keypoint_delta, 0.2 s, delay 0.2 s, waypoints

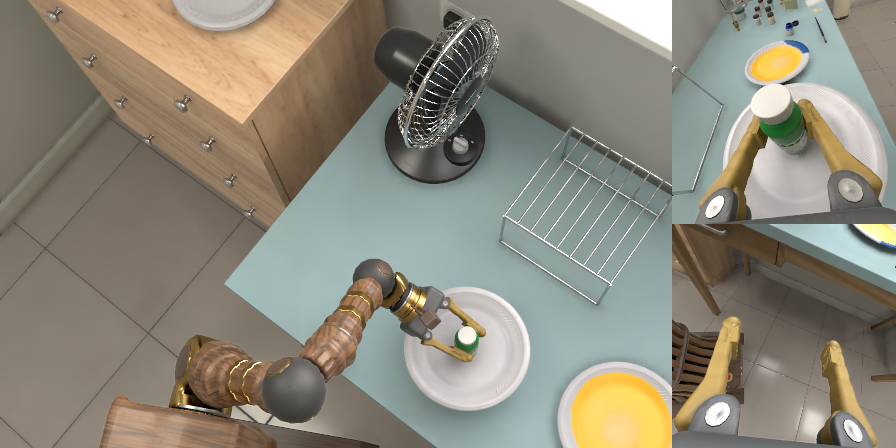R -109 1587 -113, 36 58 73, 89 1 -45, 100. L 51 1481 323, 76 47 -44, -50 0 -86, 34. Camera 1611, -12 93 35, 99 12 0

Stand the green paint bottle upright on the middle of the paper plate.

R500499500501500500501500500 L501501500501499505497499497
